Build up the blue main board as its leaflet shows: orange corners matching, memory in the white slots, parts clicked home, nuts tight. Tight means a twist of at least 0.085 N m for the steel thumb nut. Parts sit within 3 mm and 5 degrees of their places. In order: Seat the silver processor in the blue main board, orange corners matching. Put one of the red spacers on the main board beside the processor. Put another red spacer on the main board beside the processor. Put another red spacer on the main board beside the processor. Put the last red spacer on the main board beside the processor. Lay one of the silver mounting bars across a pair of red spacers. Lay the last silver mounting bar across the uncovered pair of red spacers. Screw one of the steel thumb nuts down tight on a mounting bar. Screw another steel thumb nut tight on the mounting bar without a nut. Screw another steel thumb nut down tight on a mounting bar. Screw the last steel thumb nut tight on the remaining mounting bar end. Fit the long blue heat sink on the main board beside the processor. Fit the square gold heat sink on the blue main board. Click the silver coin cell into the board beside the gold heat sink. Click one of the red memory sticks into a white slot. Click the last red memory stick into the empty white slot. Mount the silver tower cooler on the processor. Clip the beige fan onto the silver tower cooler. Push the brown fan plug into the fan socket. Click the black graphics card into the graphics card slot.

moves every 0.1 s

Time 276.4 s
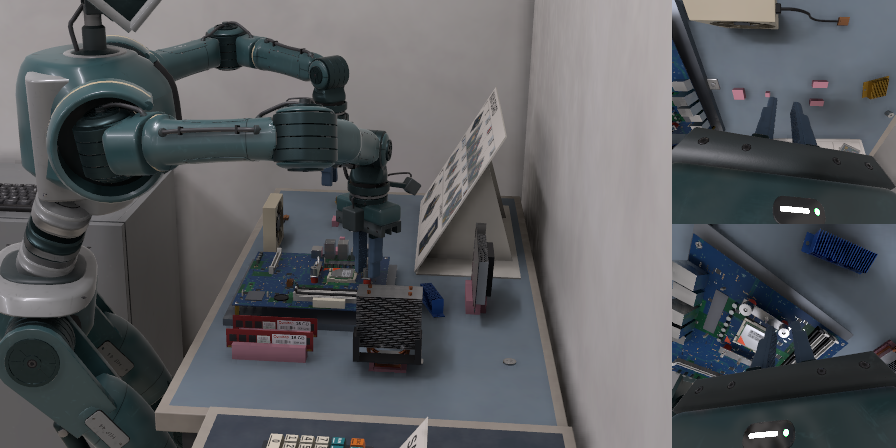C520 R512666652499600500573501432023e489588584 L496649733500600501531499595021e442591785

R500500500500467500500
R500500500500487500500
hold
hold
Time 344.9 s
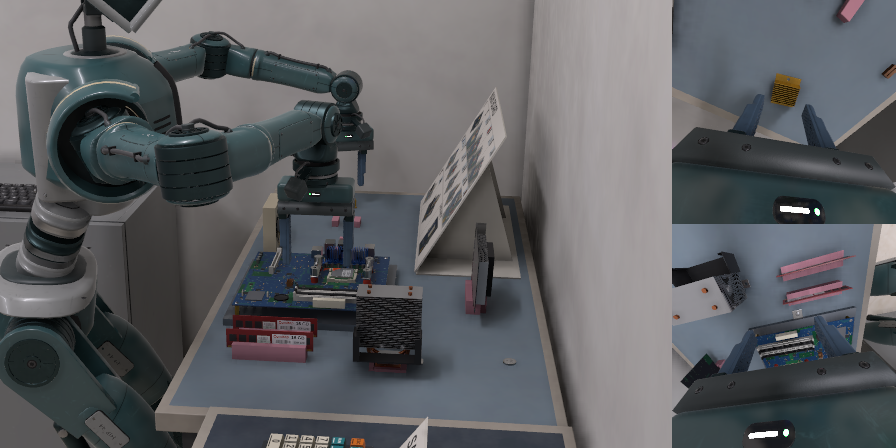C520 R492645609499600500401499511081e454588544 L505667785499600501402500478054e432597792

R489493446
R490494450
R491495454
R495499467
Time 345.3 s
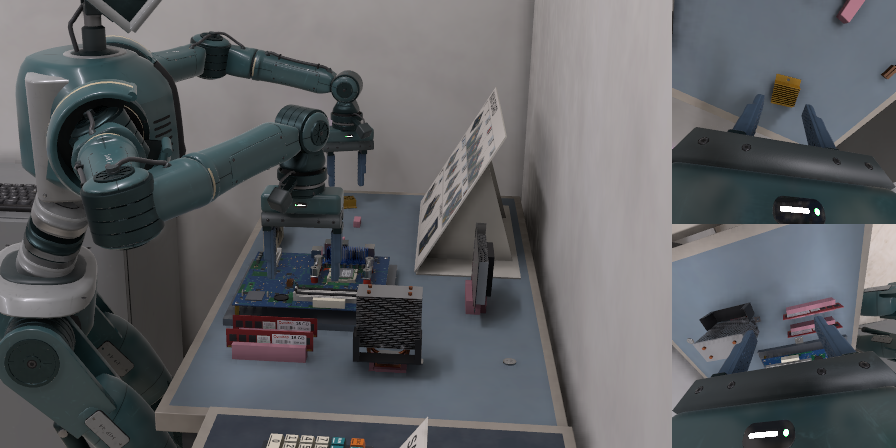C520 R487642588499600500401499510081e435598536 L505667785499600500402499479054e432597792

R497504479
R499504491
hold
hold
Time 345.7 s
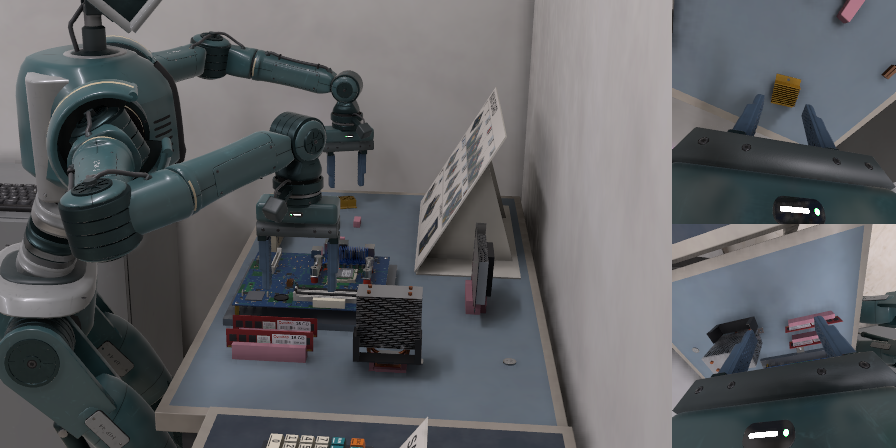C520 R486643582499600500401499510081e430601535 L505667785499600501402499479054e432597792

hold
L500507499500501500500
L500513498
L500518498
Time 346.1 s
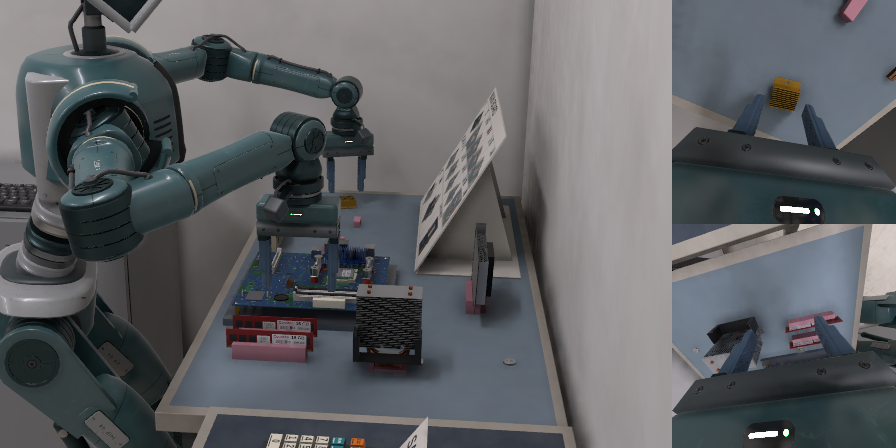C520 R487643582499600500401499510081e431600535 L505670784499600501402499480054e432598792

L500518499e504503498
Re500501501 L500515500
L500509500
L500505500
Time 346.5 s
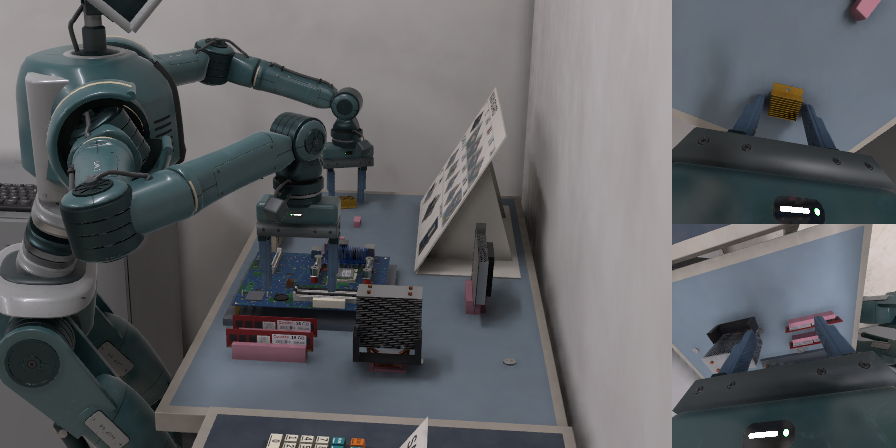C520 R487643582499600500401499510081e431601535 L505676784499600501402499479054e433600791

hold
hold
hold
L500500500500500500460
L500500500500500500460
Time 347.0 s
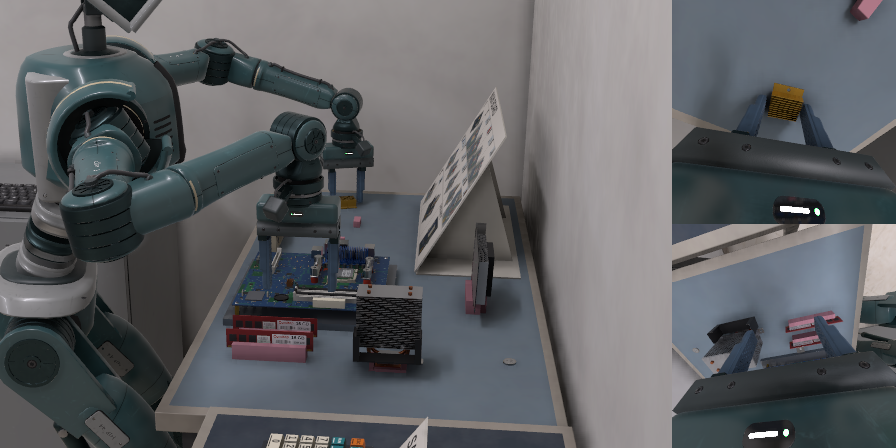C520 R487643582499600500401499510081e431601535 L505676784499600501402499479044e433600791

L500500500500500500460
L500500500500500500460
hold
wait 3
L499493497
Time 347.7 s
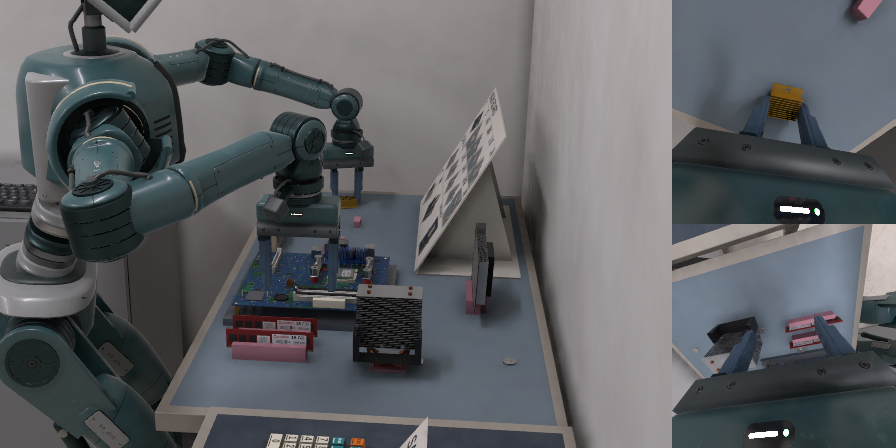C520 R487643582499600500401499510081e431601535 L505676784499600501402499479039e433600791

L498486492500498500500
L494483478500494500500
L490486462499491500500
L488488452499489500500e499491500
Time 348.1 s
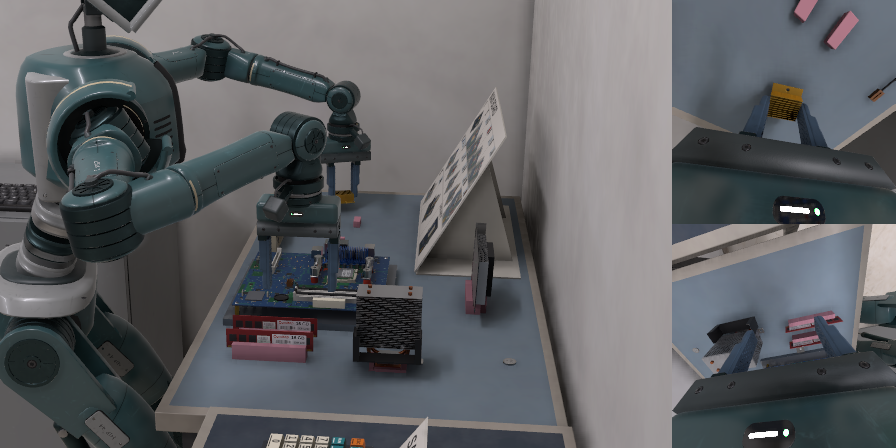C520 R487643582499600500401499510081e431601535 L502670775500600500404500472039e431598792

L486489450500488500500e503490498
L486490448500487500500
L486491448499487501500
L486491448499487501500
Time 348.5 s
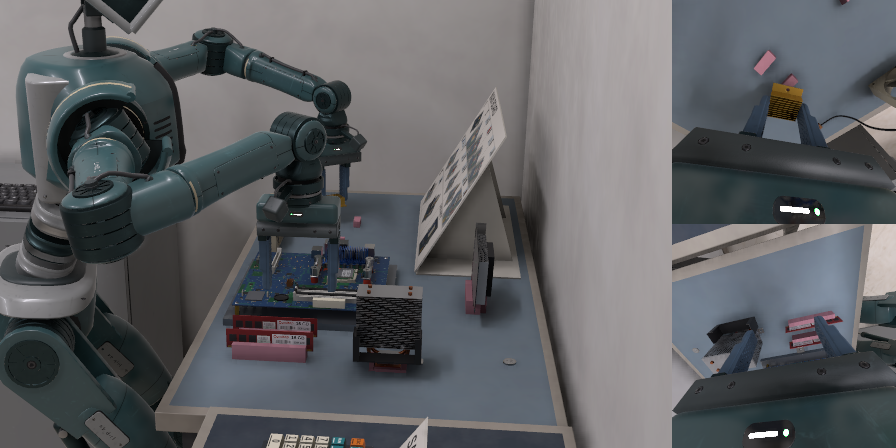C520 R487643582499600500401499510081e431601535 L497666754500600501411500455039e434595791

L485492447499487500500
L486493447499487500500e519494487
L486493447499486501500e522492484
L486494448500487501500
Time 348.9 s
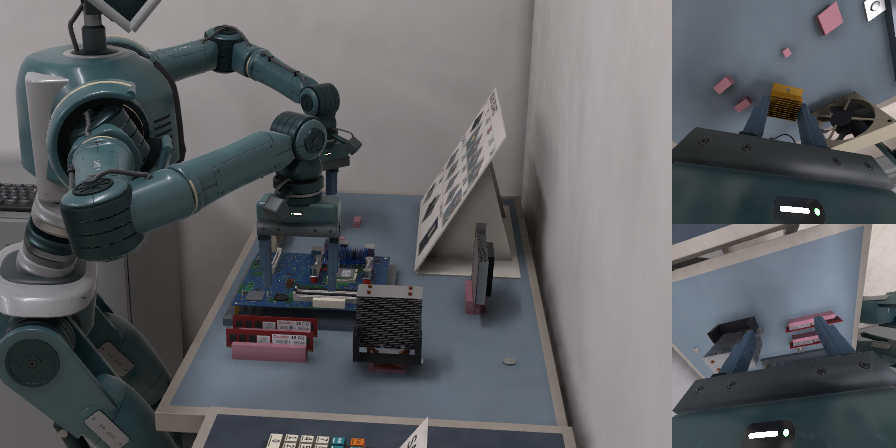C520 R487643582499600499401499510081e431600535 L491663731499600500421500438039e441592786

L485494447500487500500
L485494446499487500500
L485496447499486500500
L486497448499486500500e527497468
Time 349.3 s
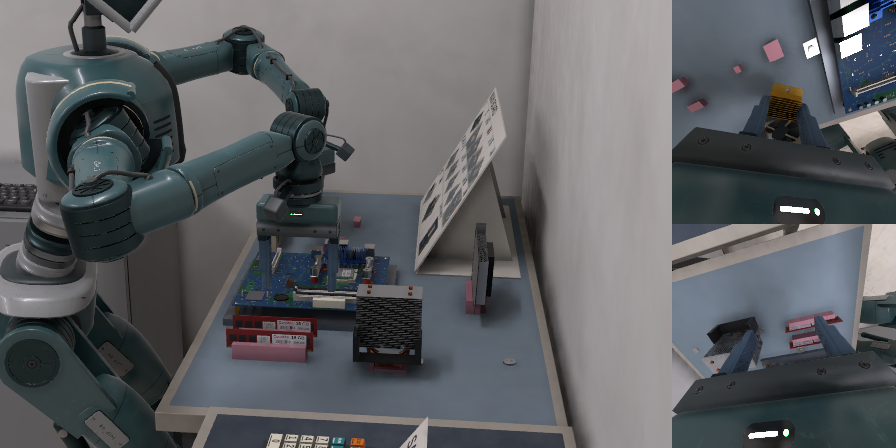C520 R487643582499600499401499510081e431601535 L484660709500600501435500424039e453592775

L486497446499487500500e527496464
L486498447499487501500e526496459
L485499448500487501500
L485499448500487500500
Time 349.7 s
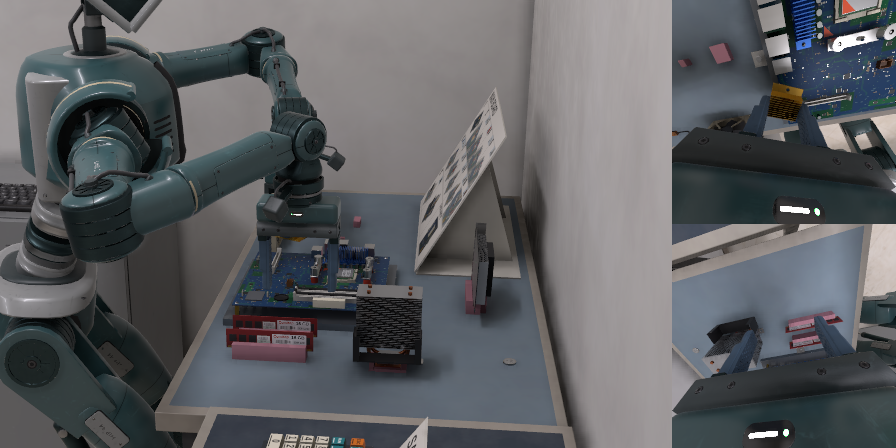C520 R487643582499600499401499510081e431601535 L479660686499600501451500413039e464590758

L485499447499486500500
L486500447499486500500
L485501448499487500500
L485502447499487500500e508501448
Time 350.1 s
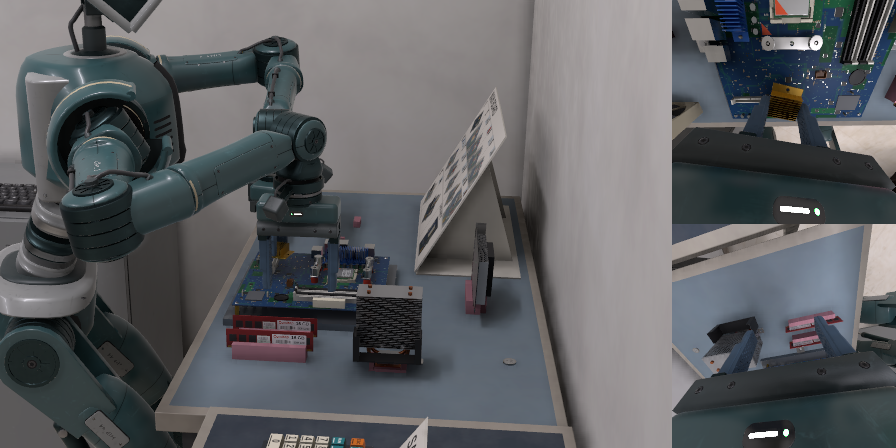C520 R487643582499600499401499510081e431601535 L472660664499600501469500405039e471591737

L486503448500487500500
L486503451500488501500
L487503457499489501500
L492507470499492500500
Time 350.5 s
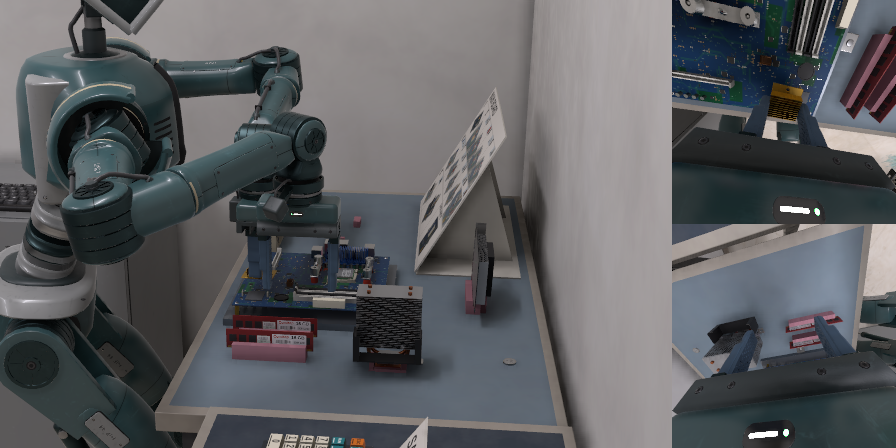C520 R487643582499600500401499510081e431601535 L467661643499600501487501401039e472593717

L496510484
L499507495
hold
L500500500500500500500
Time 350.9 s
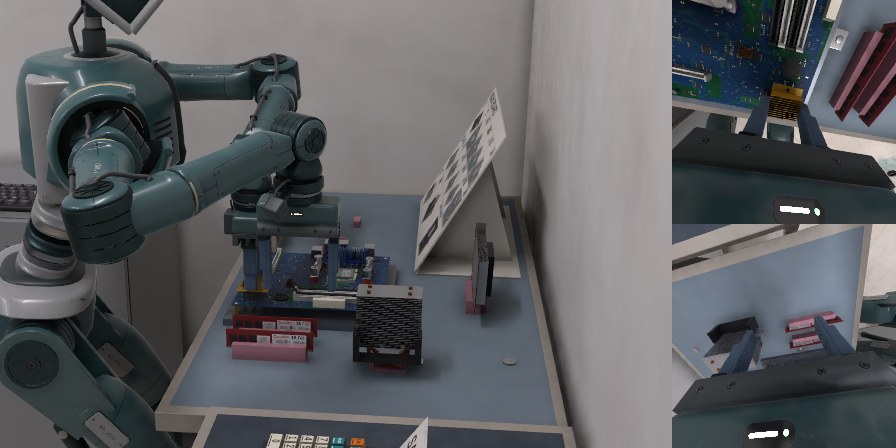C520 R487643582499600500401499510081e431601535 L466664639499600500490500401039e472595712

hold
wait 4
L500503502501500499500
L501506504
L501507503
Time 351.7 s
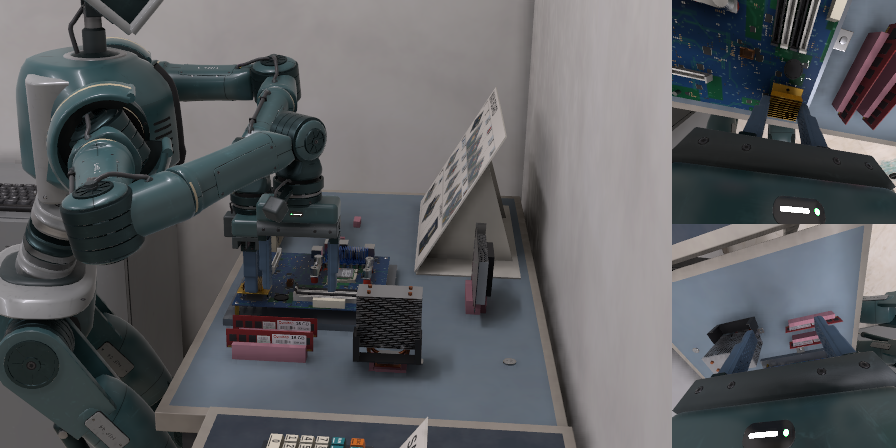C520 R487643582499600500401499510081e431601535 L466666640500600501490501401039e472595712

L500506501
L500504500
hold
hold
hold
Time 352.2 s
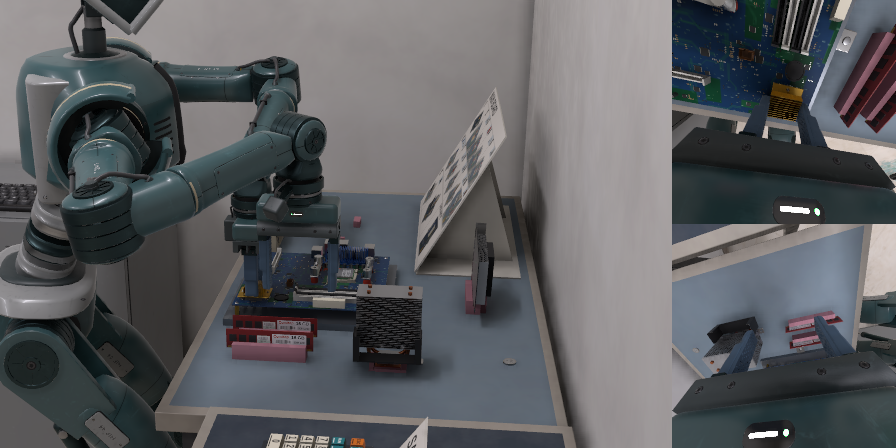C520 R487643582499600500401499510081e431601535 L466667640500600501490501401039e472596712

L500502500
L500505500
L500506500
L500507500
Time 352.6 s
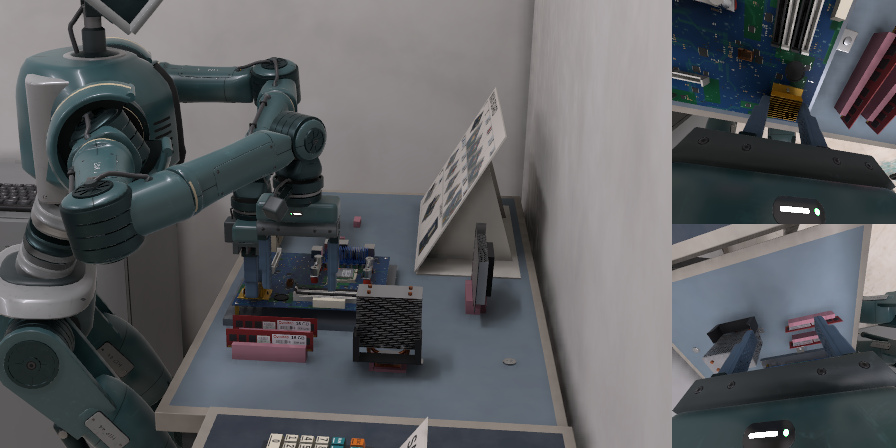C520 R486643582499600500401499510081e431601535 L466668640500600501490501401039e472596712

L500509500
L500511500
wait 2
L500507500
L500504500
